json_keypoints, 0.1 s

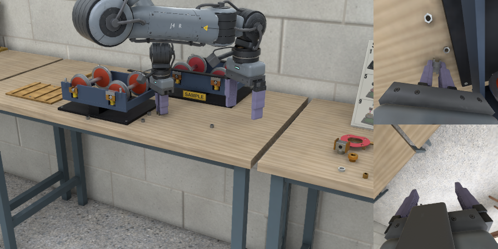R 160 -247 210, 0 0 -100, 0 -100 0, 94. L 221 290 18, 0 0 -100, 1 100 0, 19. Base. Camera -554 -1121 638, 49 78 -39, 85 -53 0
{"right": {"points": [159.6, -246.7, 330.3, 159.9, -189.6, 210.3, 159.5, -303.6, 210.2]}, "left": {"points": [221.8, 290.3, 137.7, 221.7, 309.5, 17.7, 221.2, 270.7, 17.7]}, "base": [0.0, 0.0, 0.000]}

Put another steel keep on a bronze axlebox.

{"right": {"points": [159.7, -246.6, 330.5, 160.1, -189.5, 210.6, 159.7, -303.5, 210.5]}, "left": {"points": [221.8, 290.3, 152.7, 221.8, 307.5, 32.7, 221.1, 272.7, 32.7]}, "base": [-0.1, 0.0, 0.000]}
